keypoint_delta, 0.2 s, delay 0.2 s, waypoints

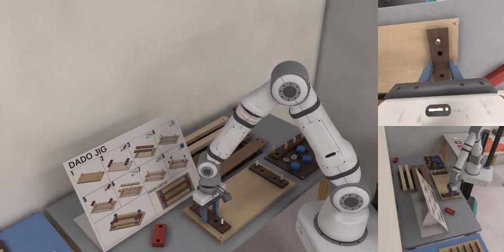R 33 1040 1022, 0 100 0, -75 0 -67, 41. Base. Camera 1922, -2 55 84, 100 4 0

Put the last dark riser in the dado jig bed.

R500500500522501518479500482 B500500500
